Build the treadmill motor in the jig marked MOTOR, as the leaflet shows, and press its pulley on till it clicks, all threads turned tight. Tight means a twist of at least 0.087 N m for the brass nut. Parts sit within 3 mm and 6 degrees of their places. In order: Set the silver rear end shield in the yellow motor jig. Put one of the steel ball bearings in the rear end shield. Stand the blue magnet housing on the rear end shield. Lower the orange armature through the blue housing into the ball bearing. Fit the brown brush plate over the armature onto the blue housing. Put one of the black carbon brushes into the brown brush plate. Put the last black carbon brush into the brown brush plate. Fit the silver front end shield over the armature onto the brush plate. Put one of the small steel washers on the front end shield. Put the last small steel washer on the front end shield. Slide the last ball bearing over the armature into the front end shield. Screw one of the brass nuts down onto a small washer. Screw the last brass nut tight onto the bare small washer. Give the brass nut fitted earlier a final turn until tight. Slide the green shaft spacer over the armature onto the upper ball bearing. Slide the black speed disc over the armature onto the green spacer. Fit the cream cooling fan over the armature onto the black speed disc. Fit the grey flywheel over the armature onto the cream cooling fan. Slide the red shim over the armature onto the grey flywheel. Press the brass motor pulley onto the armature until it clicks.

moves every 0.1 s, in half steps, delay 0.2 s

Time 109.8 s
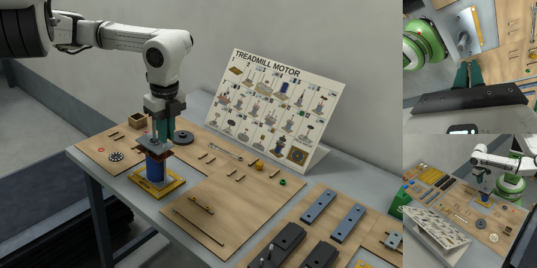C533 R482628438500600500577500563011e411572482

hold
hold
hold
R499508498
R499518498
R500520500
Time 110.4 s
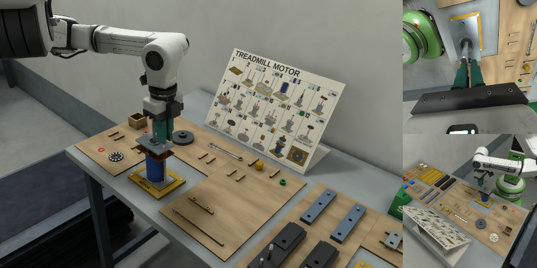C533 R481631441500600500567500574011e408575480

R500514500
R500506500
R500502500
hold
R499502498
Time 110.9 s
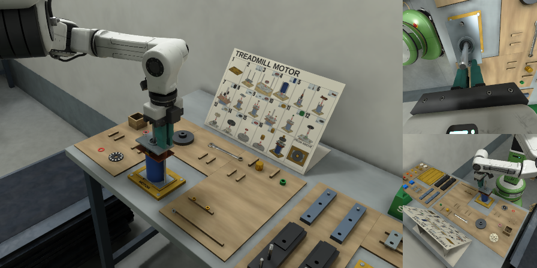C533 R481635441500600500567500574011e408576479

hold
R501502498
hold
R502500499
R501500502
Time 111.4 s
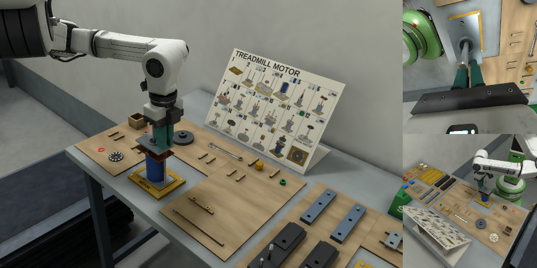C533 R481635440500600500567500574011e408577479

hold
hold
R498500501
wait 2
R500500500500500500509
hold
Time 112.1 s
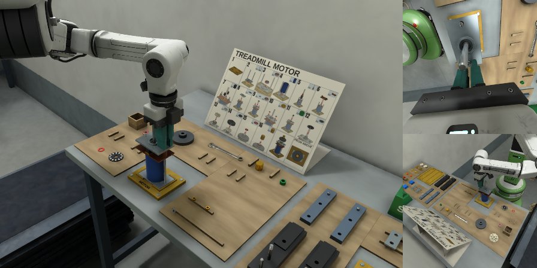C533 R481636441500600500567500574011e408577479

hold
hold
hold
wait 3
R499478498
R501458496500504500500
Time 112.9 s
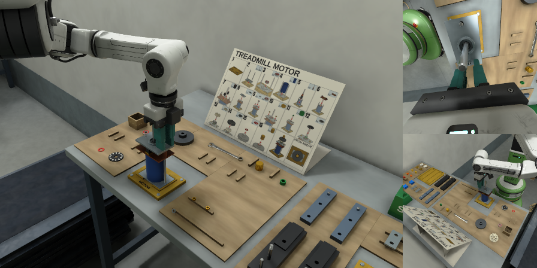C533 R481636441500600500567500574020e408577479

R501456483500524500500
R503474468501548502504
R506506457500566500500
R508536450500574500500
R506550448500576500500
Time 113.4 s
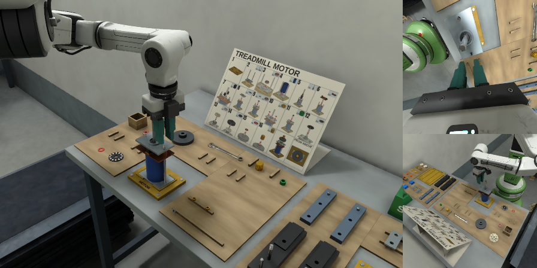C533 R482628436500600500583500556020e412572482

R507552446500576500500
R506552448500576500500
R506552448500578500500
R506552448500578500500
R508554448500576500500
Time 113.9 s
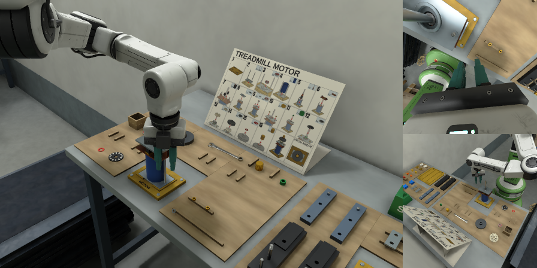C533 R484640424500600500600500497024e426574482

R507566454500568500500
R505576461498556501500
R501568477498534499500
R499550490499514498500
R499526498
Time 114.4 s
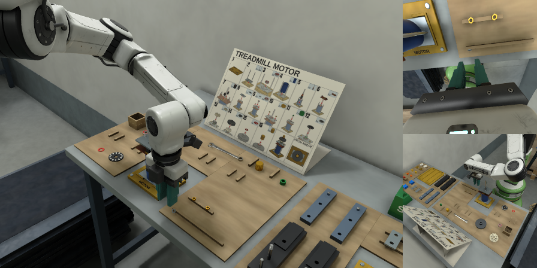C533 R485659411499600500576500435024e443577479

hold
hold
hold
hold
R504512507
R508524512
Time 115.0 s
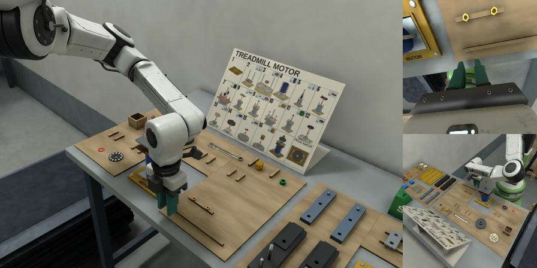C533 R485664410500600500574500433024e444580477

R505528511
R502524506
R503516503
R506510505
hold
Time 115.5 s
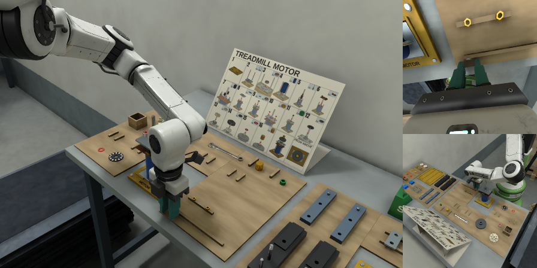C533 R486670412500600500574500433024e443582477

hold
R500500500500500500497
hold
hold
R500500500500500500497
hold
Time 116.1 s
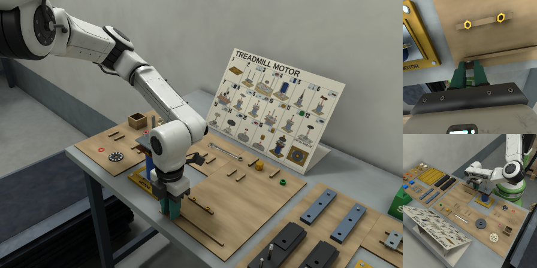C533 R487671413500600500574500433021e443582477

R500500500500500500497
hold
R500498500500500500497
hold
R500500500500500500497
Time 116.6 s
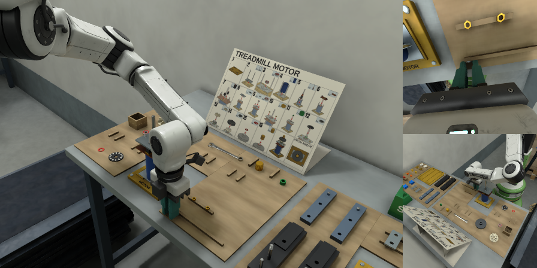C533 R487671413500600500574500433012e443582477

hold
hold
R500500500500500500497
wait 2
R497500497
R491498492
R488500487
R488500487500500500513
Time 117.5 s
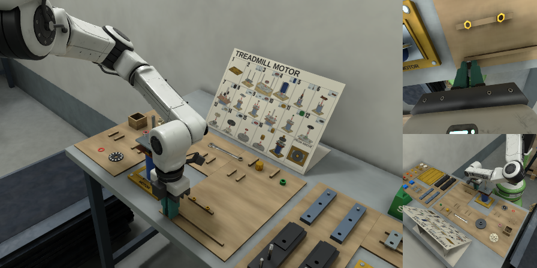C533 R487671413500600500574500433011e443582477

R493500492
R497500497
hold
hold
hold
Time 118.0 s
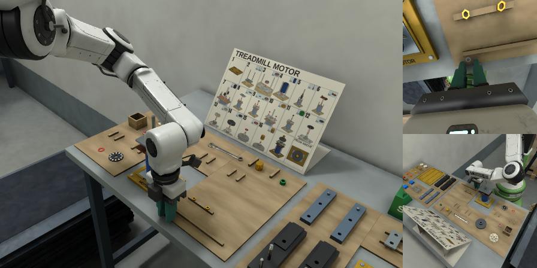C533 R485671410500600500574500433023e443583476

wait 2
R502490501
R503480503
R506480507
R509484510
hold
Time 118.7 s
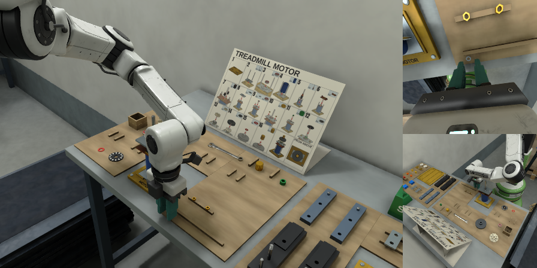C533 R485668411500600500574500433024e443582477

hold
R500500500
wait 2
R501512502
R501522504
R501522502
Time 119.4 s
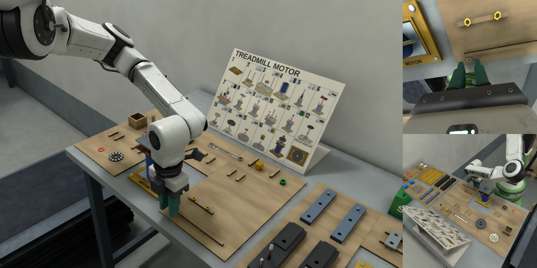C533 R486667412500600500574500433024e443580477

R500516500
hold
hold
R500500500500500500497
hold
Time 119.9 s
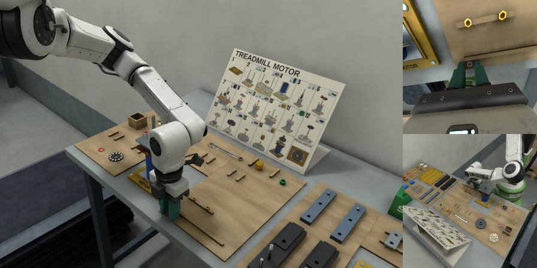C533 R486671412500600500574500433024e443582477

R500500500500500500497
hold
R502500499500500500497
R500500500500500500497
R500500500500500500497
R500500500500500500497
R500500500500500500497
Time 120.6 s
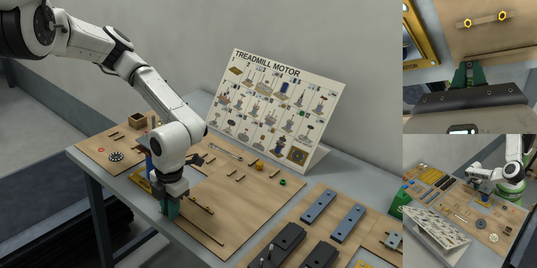C533 R486671412500600500574500433016e443582476

R500500500500500500497
R500500500500500500497
R499500498500500500497
hold
hold
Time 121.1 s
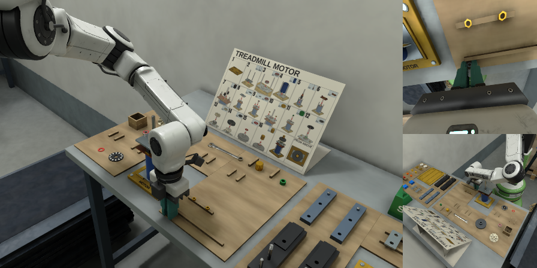C533 R486671412500600500574500433011e443582477

R500500500
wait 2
R500480500500500500497
R501454502
R497422505500494500500
R493402512500486500500
R488392529500468500500
R480392545500452500500
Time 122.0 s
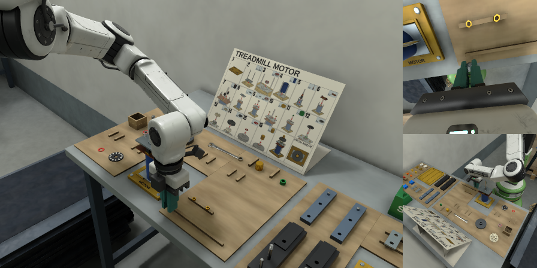C533 R486665413500600500574500433011e443578479

R471396558500438500500
R467404566501428502500
R466408568501422502500
R468410570500422500500
R468410570500422500500
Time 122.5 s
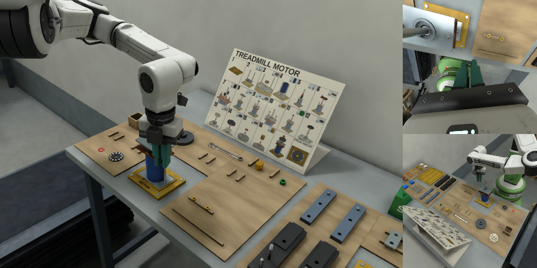C533 R481635425500600500596500473010e425564485

R466410570500422500500e406472486
R466420570501424502500e411492482
R468442570498424501500e424496476
R472494562500432500500e435504477
R475546551500444500500e447516476
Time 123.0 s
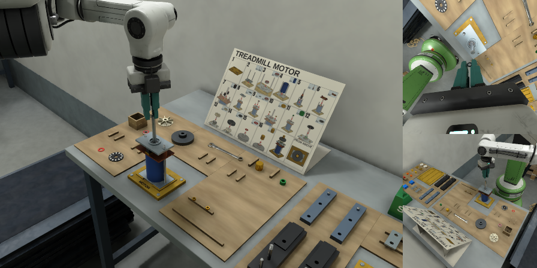C533 R472612443500600500591500541010e400555483

R486586529500468500500e469536480
R495596512500488500500
R498580501
R498554501
R500526500
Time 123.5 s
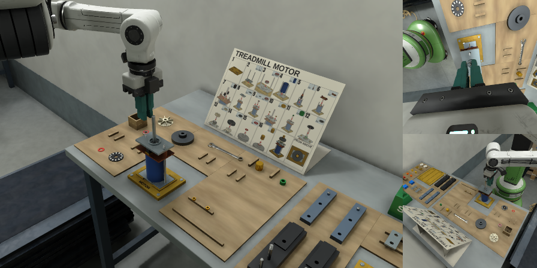C533 R467624453500600499568500574010e388562478

hold
R500500500
hold
hold
R500508500
R498518501
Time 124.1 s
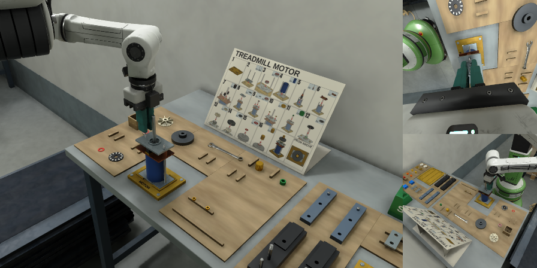C533 R467631454500600500568500574010e388566476

R498520501
R498514501
hold
R500502500
hold
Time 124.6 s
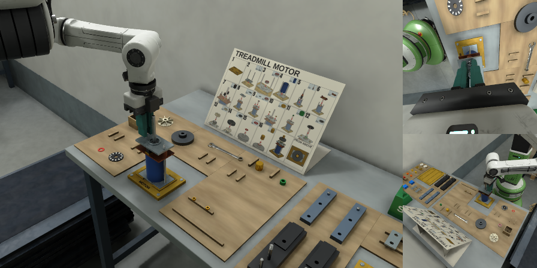C533 R467635454500600500568500574010e387568476

hold
R499500498
hold
R502500499
hold
R501500502
hold
R500502500
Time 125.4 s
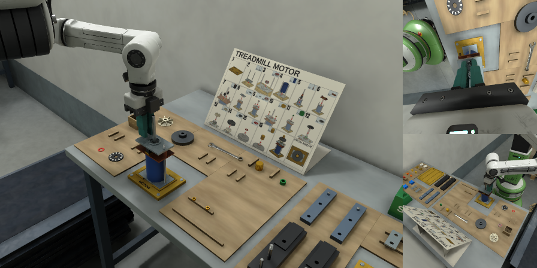C533 R467635454500600500568500574010e388568476

hold
hold
hold
R500500500500498500510
hold
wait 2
